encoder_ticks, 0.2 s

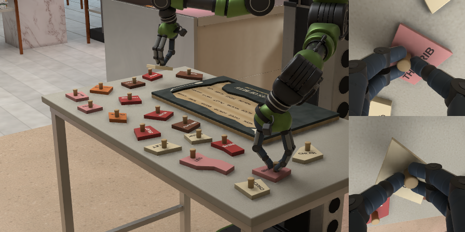R joints 43 -19 117 -18 -108 -64, 276 -395 946, 32 10 -94, 90 27 34, 3, tips 0 -10 145, 12 10 146, -12 10 146. L joints 31 12 74 35 -87 86, 493 413 884, -4 8 -100, 50 -86 -9, 2, tips 0 11 145, 12 -9 147, -12 -8 146. Torso joints 794. Base. Camera 1424 1325 1475, -54 -77 -34, -82 58 -2
2543,1829,3382,1838,824,1317,3,0,-10,145,12,10,146,-12,10,146,2405,2179,2893,2446,1060,3032,2,0,11,145,12,-9,147,-12,-8,146,794,0,0,2048

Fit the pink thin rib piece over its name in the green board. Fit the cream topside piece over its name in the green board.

2498,1848,3406,1964,797,1581,0,0,-6,143,12,7,145,-12,6,144,2405,2181,2891,2446,1061,3032,0,0,5,142,12,-3,145,-12,-4,145,794,0,0,2048
